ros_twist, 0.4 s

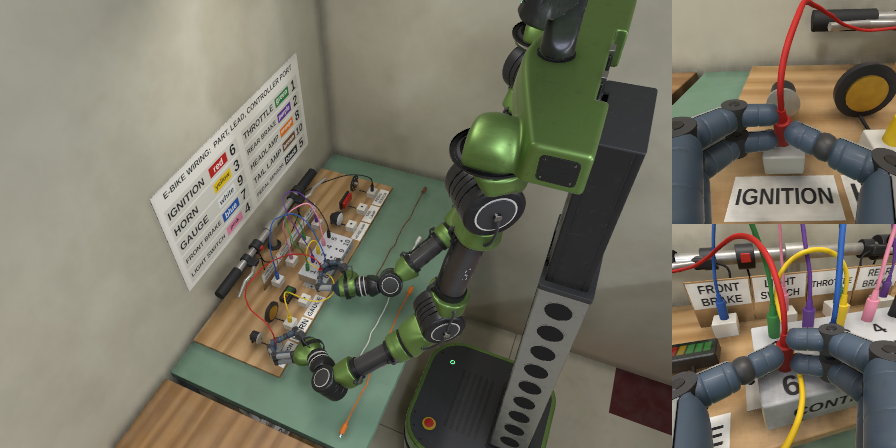R 558 81 55, 96 -23 -14, -23 -97 7, 2, tips 0 -9 127, 12 10 130, -12 11 132. L 566 354 45, 99 0 -16, -2 -99 -11, 3, tips 0 9 126, 12 -11 130, -12 -11 131. Base. Camera -56 1001 1390, 35 -60 -72, -90 -44 -7

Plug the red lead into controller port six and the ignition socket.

right_twist: {linear: {x: 0.000, y: 0.000, z: 0.000}, angular: {x: 0.00, y: 0.00, z: 0.00}}
right_gripper: {position: 0.000}
right_thumb: {thumb_x: 0.000, thumb_y: 0.000, thumb_z: 0.000}
right_index: {index_x: 0.000, index_y: 0.000, index_z: 0.000}
right_middle: {middle_x: 0.000, middle_y: 0.000, middle_z: 0.000}
left_twist: {linear: {x: 0.010, y: 0.003, z: 0.018}, angular: {x: 0.00, y: 0.12, z: 0.00}}
left_gripper: {position: 0.000}
left_thumb: {thumb_x: 0.000, thumb_y: 0.000, thumb_z: 0.000}
left_index: {index_x: 0.000, index_y: 0.000, index_z: 0.000}
left_middle: {middle_x: 0.000, middle_y: 0.000, middle_z: 0.000}
cmd_vel: {linear: {x: 0.000, y: 0.000}, angular: {z: 0.000}}
